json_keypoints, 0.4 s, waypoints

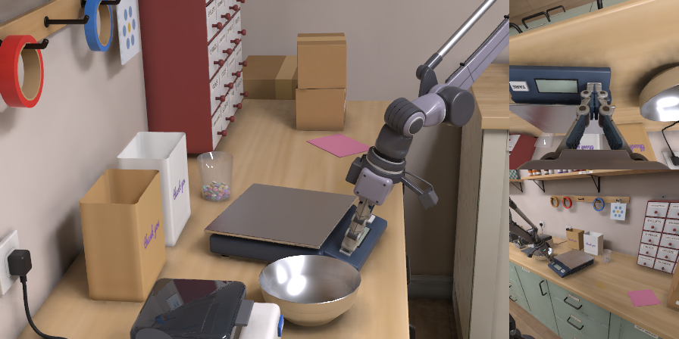R 462 354 53, 34 -9 -94, 24 97 0, 0. Camera 419 1650 675, 15 -92 -36, -99 -14 -3
{"arm": {"points": [421.8, 364.5, 165.6, 459.7, 344.2, 53.1, 464.6, 363.6, 53.0]}}

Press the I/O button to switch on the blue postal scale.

{"arm": {"points": [425.5, 363.5, 156.9, 463.2, 343.1, 44.4, 468.1, 362.6, 44.3]}}
